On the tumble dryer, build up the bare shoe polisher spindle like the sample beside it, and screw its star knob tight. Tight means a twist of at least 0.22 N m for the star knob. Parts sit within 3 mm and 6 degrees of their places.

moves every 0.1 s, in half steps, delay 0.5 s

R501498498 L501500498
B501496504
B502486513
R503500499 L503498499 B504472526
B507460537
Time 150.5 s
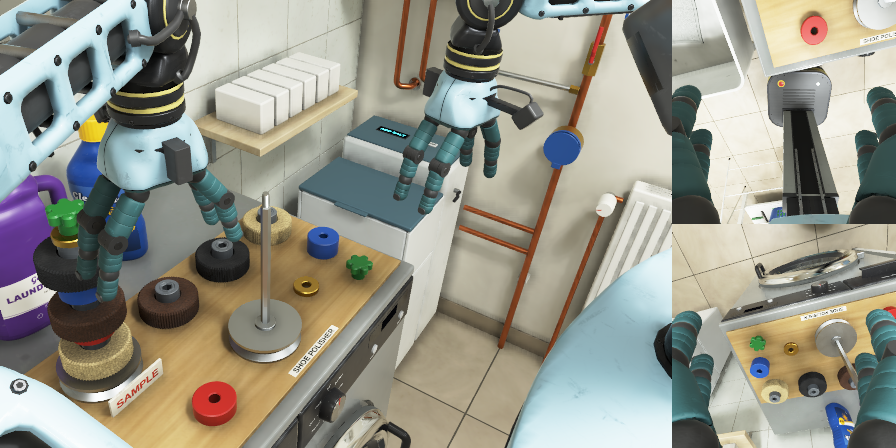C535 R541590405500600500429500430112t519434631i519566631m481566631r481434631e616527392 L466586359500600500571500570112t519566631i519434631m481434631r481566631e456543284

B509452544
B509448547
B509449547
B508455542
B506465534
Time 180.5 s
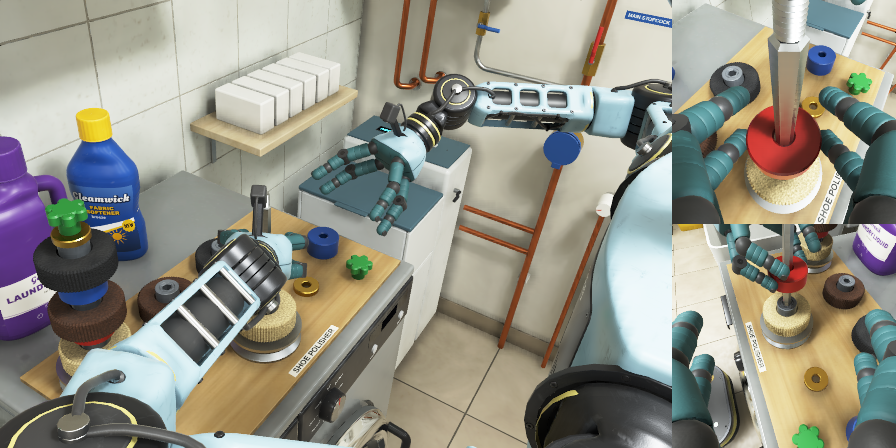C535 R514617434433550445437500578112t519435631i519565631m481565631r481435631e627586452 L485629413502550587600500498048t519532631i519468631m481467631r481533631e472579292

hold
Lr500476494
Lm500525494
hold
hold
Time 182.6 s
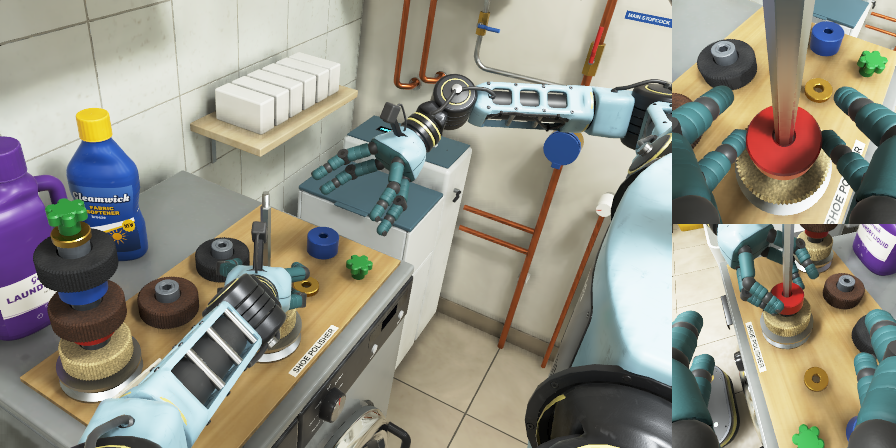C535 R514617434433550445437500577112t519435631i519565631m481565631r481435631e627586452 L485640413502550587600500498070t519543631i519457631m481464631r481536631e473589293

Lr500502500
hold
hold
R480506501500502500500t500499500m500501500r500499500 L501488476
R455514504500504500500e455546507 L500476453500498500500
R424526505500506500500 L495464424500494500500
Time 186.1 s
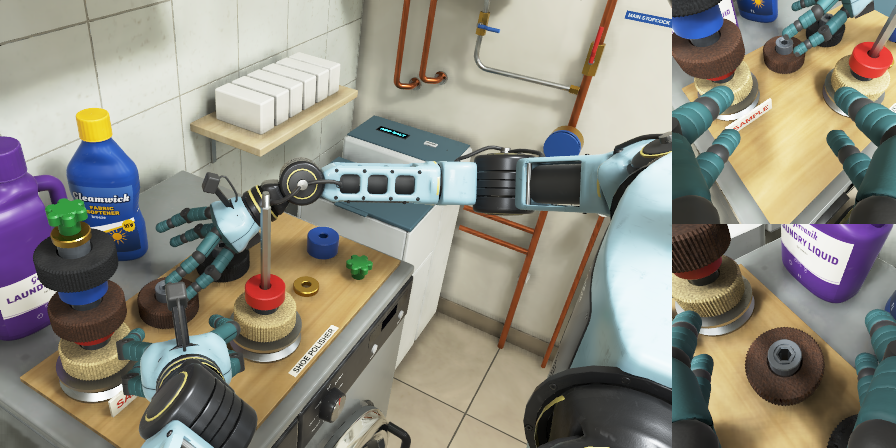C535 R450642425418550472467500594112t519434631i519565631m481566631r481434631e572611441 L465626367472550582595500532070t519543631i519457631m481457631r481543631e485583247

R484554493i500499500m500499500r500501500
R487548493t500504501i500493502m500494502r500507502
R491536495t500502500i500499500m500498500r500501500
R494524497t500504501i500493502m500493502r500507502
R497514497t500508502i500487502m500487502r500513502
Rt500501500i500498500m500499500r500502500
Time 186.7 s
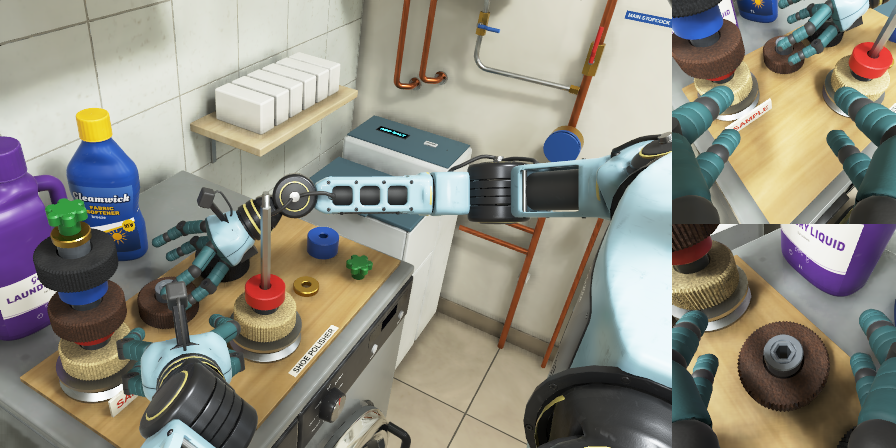C535 R448650425418550471467500594105t519439631i519560631m481561631r481439631e569614437 L465626367472550582595500532070t519543631i519457631m481457631r481543631e485583247

Rt500505501i500493501m500493501r500507501
Rt500503500i500495500m500493501r500507501
Rt500508501i500488501m500486502r500514502
Rt500507500i500488500m500486501r500514501
Rt500508500i500489500m500484500r500516500
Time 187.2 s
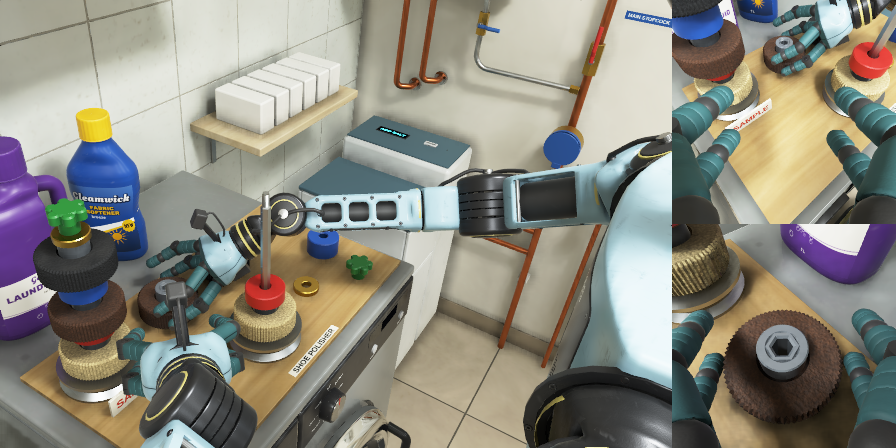C535 R445658424418550472467500594094t519444632i519554633m481555633r481445633e566616432 L465626367472550582595500532070t519543631i519457631m481457631r481543631e485583247

Rm500484500r500516500
hold
Rm500484501
hold
hold
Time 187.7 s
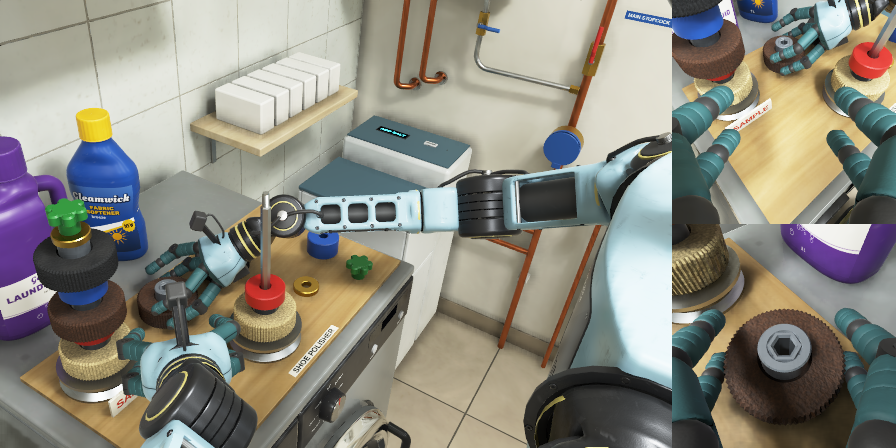C535 R445658423418550472467500594074t519452633i519542634m481552633r481449633e565616432 L465626367472550582595500532070t519543631i519457631m481457631r481543631e485583247

Rt500499500i500501500m500486501r500514501
Rt500494498i500513497m500497498r500502498
Rm500496498r500503498
Rm500495498r500504498
R503496500m500494499r500505499
hold
Ri500501500m500493500r500506500
Rr500507500
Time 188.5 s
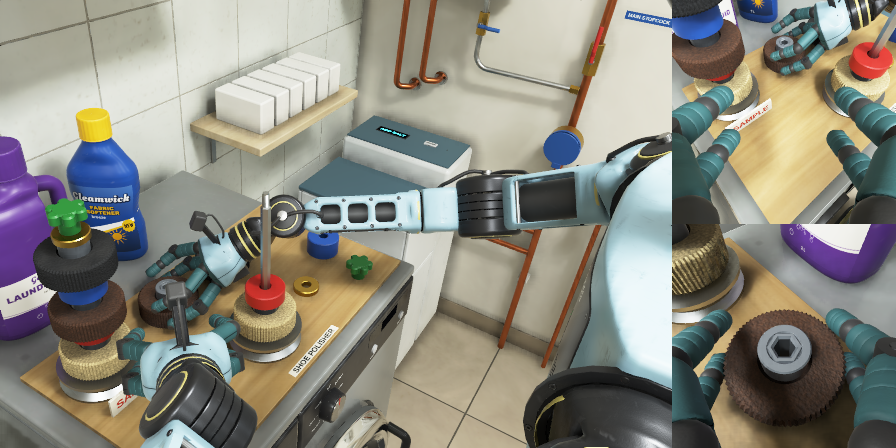C535 R445658424418550472467500594071t519454632i519541633m481553632r481448632e565616432 L465626367472550582595500532070t519543631i519457631m481457631r481543631e485583247

Rm500492501r500508501
hold
Rm500491501r500509501
R503496500r500510501
Rm500490502r500510502
Rr500511502
Rm500489502r500511502
Rr500512502
Rm500488501
R504486498r500513501
R504464498m500487502
R506432497r500514501
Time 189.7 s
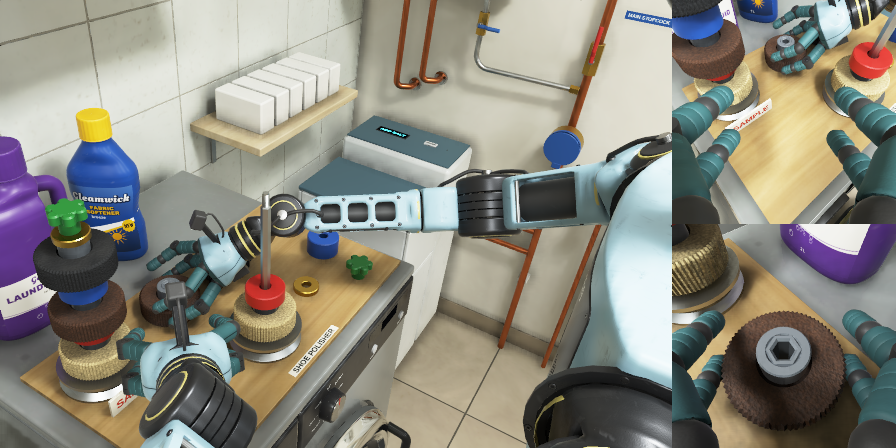C535 R445658424418550472467500594082t519451631i519549631m481552630r481448630e565616432 L465626367472550582595500532070t519543631i519457631m481457631r481543631e485583247

R508402497m500486501
R514380497500498500500r500514501
R518368495m500485501r500515501
R527364492500496500500m500485501
R535366489500494500500m500484501r500516501
R542368487500494500500
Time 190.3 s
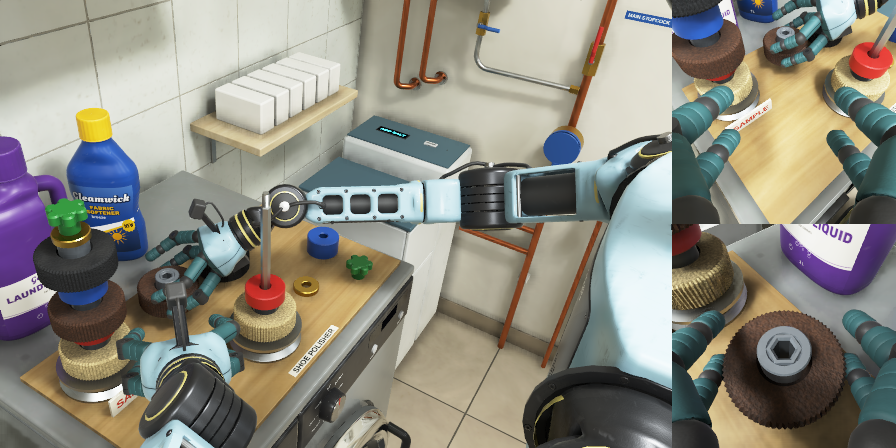C535 R445651423418550472467500595082t519451631i519549631m481552631r481449631e566614434 L465626367472550582595500532070t519543631i519457631m481457631r481543631e485583247

R550370484500494500500m500483500r500517500
R557372482500492500500
R566378479499490499500m500482500r500518500
R573382478499490499500
R581390475500490500500
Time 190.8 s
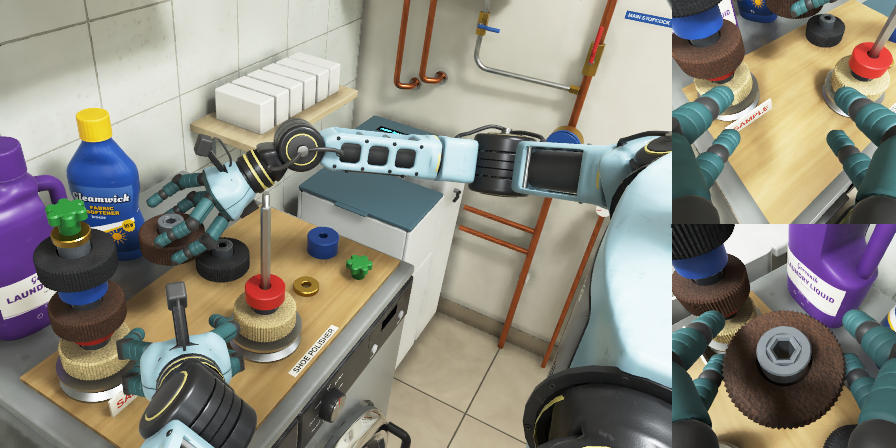C535 R450624422419550470466500594082t519451631i519549631m481552631r481449631e571604443 L465626367472550582595500532070t519543631i519457631m481457631r481543631e485583247

R591412470500488500500m500481500r500519500
R601446468500486500500
R595478468499486499500m500480500r500520500
R581504475500488500500
R556514481m500479500
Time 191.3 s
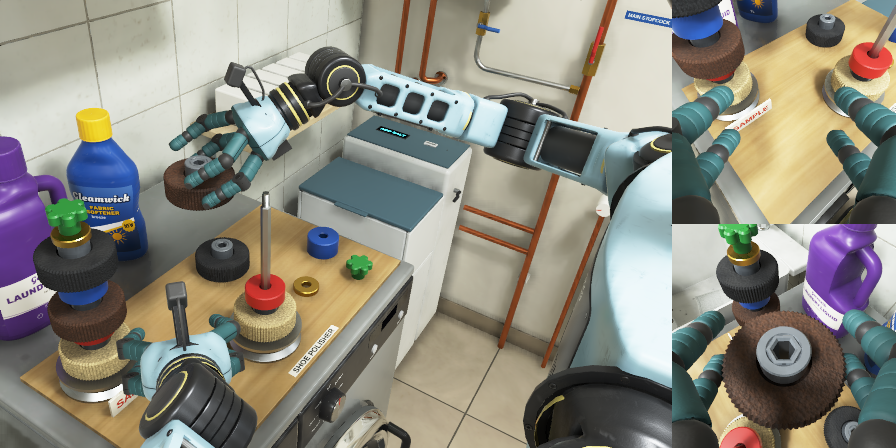C535 R463597418421550466461500592082t519451631i519549631m481551631r481449631e577595450 L465626367472550582595500532070t519543631i519457631m481457631r481543631e485583247

R531512488r500521500
hold
R506500497499498499500m500478500r500522500
hold
R503498500m500477500
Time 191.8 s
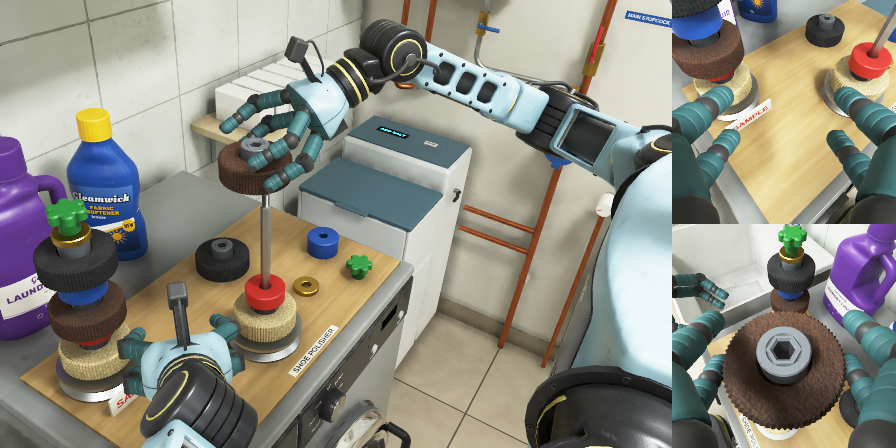C535 R481589412423550460454499589082t519451631i519549631m481551631r481449631e590591455 L465626367472550582595500532070t519543631i519457631m481457631r481543631e485583247

Rr500523500
hold
Rm500476500r500524500
R501504499
R501510496m500475500
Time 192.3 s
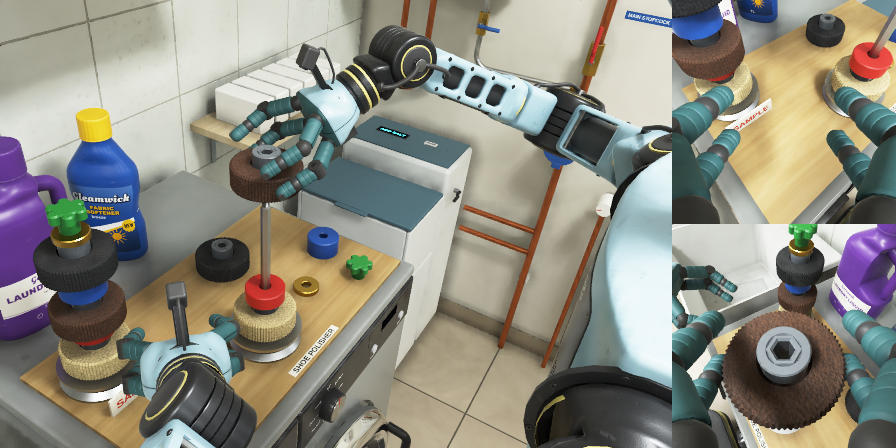C535 R484591411424550459452500588082t519451631i519549631m481551631r481449631e594591455 L465626367472550582595500532070t519543631i519457631m481457631r481543631e485583247

R501516496r500525500
R503520497
R503522500m500474499r500526500
R503522500
R503524500
R501524499m500473499r500527500
R501522499
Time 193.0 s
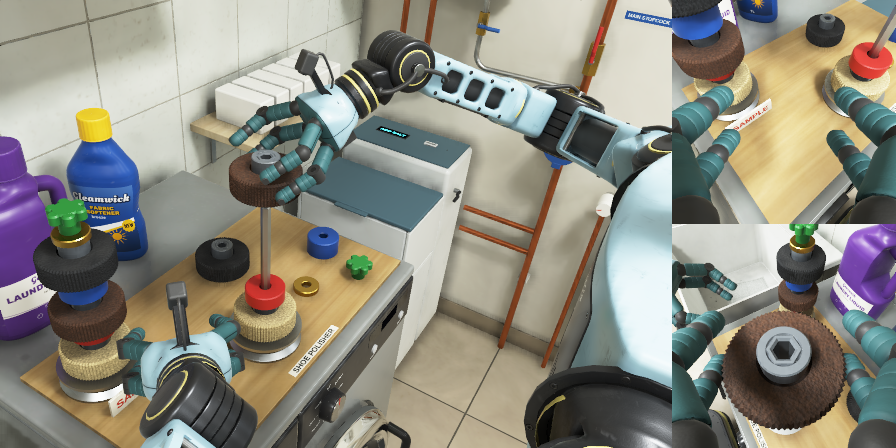C535 R484593411424550459452500588082t519451631i519549631m481551631r481449631e594592455 L465626367472550582595500532070t519543631i519457631m481457631r481543631e485583247

R503522500m500472499r500528500
hold
R503506500
Rm500471499r500529499
hold
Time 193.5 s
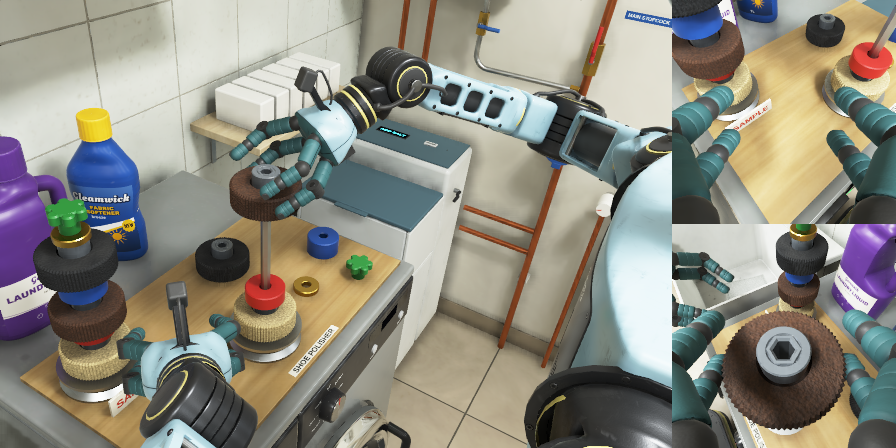C535 R484598411424550459452500588082t519451631i519549631m481551631r481449631e595594455 L465626367472550582595500532070t519543631i519457631m481457631r481543631e485583247

hold
R501528499m500470499r500530499
R503558497
R504590498
R503606500m500469498r500531498
R503608500
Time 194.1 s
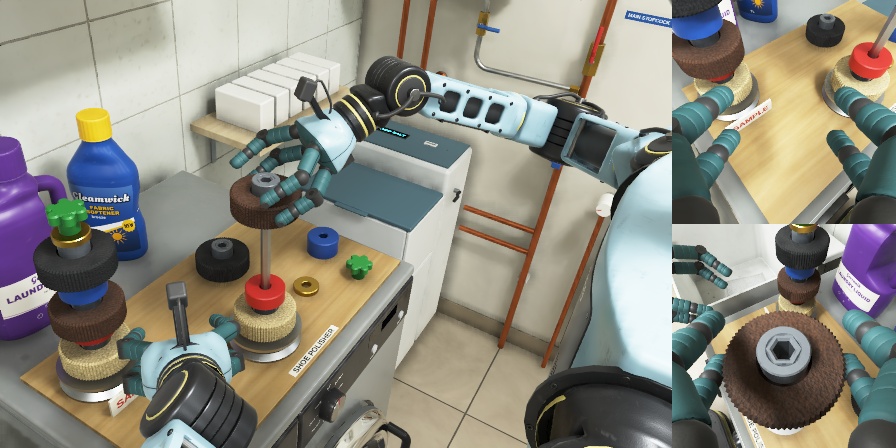C535 R484601411424550459452500588082t519451631i519549631m481551631r481449631e596595454 L465626367472550582595500532070t519543631i519457631m481457631r481543631e485583247

R503600500e511526491
R504582498r500532498e507520493
R504564498m500468498
R503544497r500533498
R501526499r500533497
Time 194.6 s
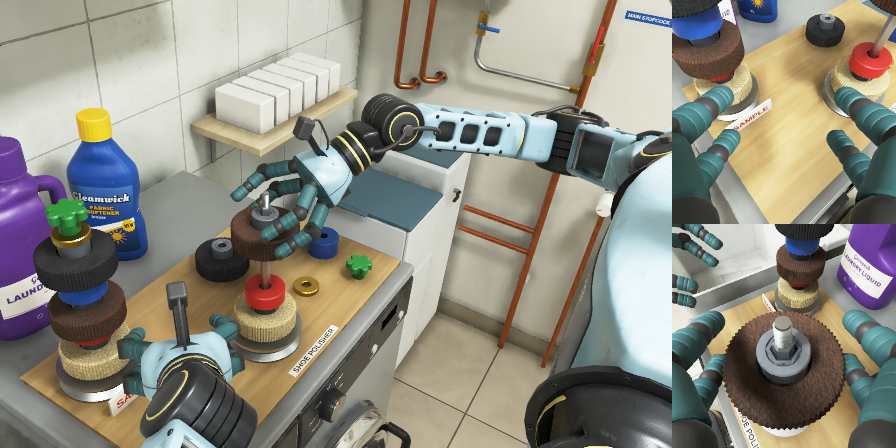C535 R484616411424550459452500588082t519451631i519549631m481551631r481449631e598599453 L465626367472550582595500532070t519543631i519457631m481457631r481543631e485583247

R501514499m500467498
hold
Rr500534497
R503498500m500466498
hold
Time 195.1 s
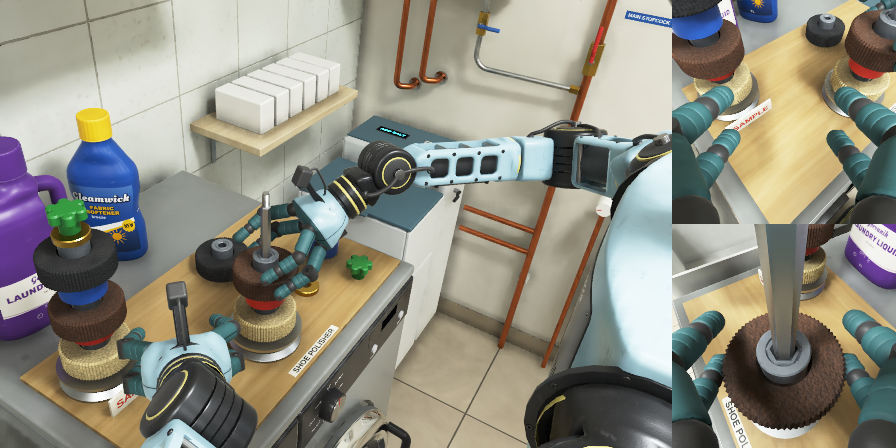C535 R484631411424550459452500588082t519451631i519549631m481551631r481449631e600604452 L465626367472550582595500532070t519543631i519457631m481457631r481543631e485583247

hold
Rm500465497r500535496
Rt500489500i500511500m500476503r500524502
Rt500484500i500516500m500482506r500517506
Rt500487500m500485507r500514507
Rt500493500m500487506r500512506
Rt500498500m500490504r500510504
Rm500493503r500507503
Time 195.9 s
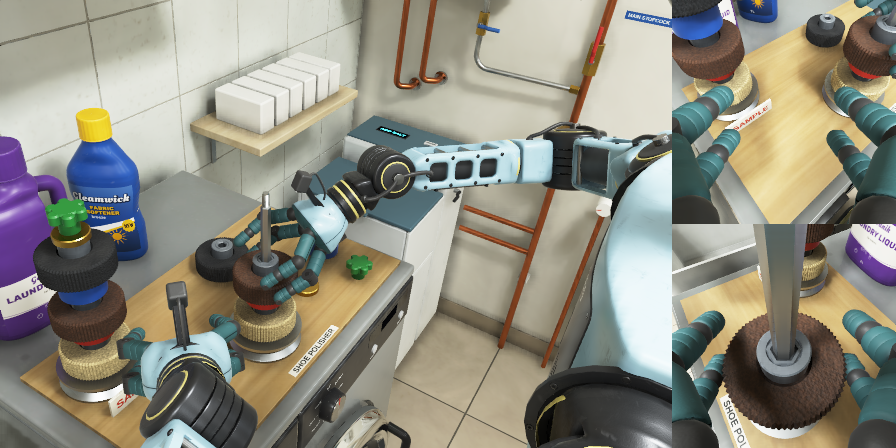C535 R484633411424550459452500588082t519451631i519549631m481551631r481449631e600604452 L465626367472550582595500532070t519543631i519457631m481457631r481543631e485583247

Rm500495501r500505501
Rm500498500r500503500
Rm500500499r500501499
Rm500502499r500498499
Rm500504498r500496498
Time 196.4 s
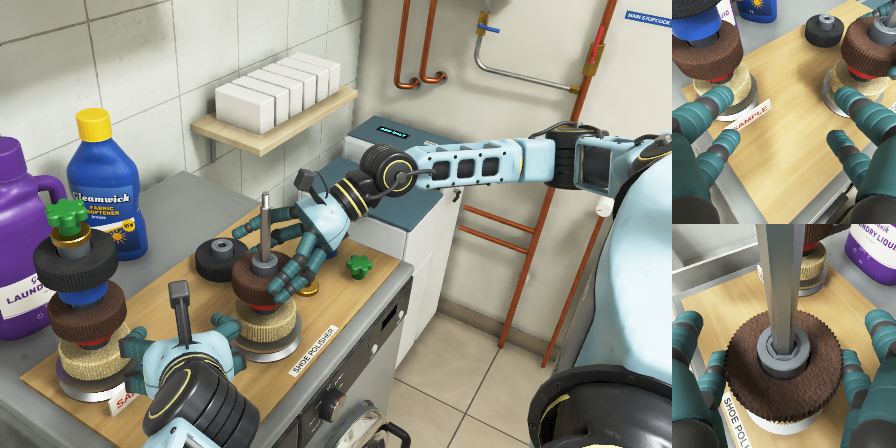C535 R484632412424551459452500588112t519435631i519565631m481552636r481448636e600604452 L466626367472550582595500532070t519543631i519457631m481457631r481543631e485583247

Rm500506498r500494498
Rm500509497r500492497
Rm500508497r500492497
Rm500506497
Rm500504498r500496498
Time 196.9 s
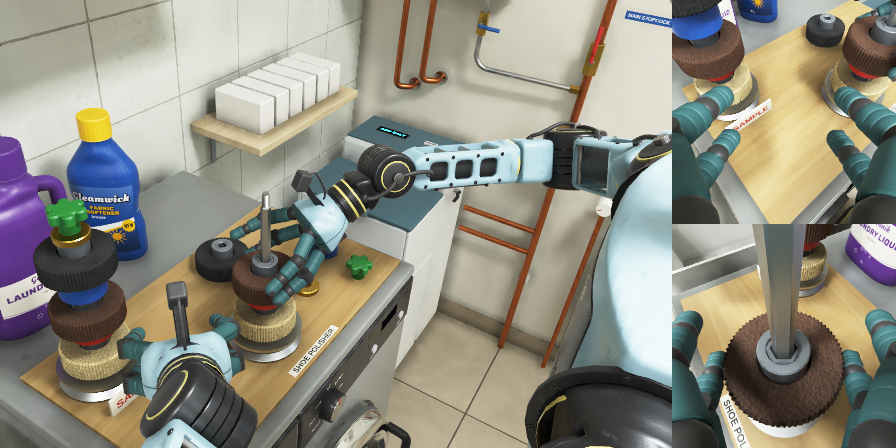C535 R484633411424551459452500588112t519435631i519565631m481554635r481446635e600604452 L465626367472550582595500532070t519543631i519457631m481457631r481543631e485583247

hold
hold
Rr500499500
hold
R501500499
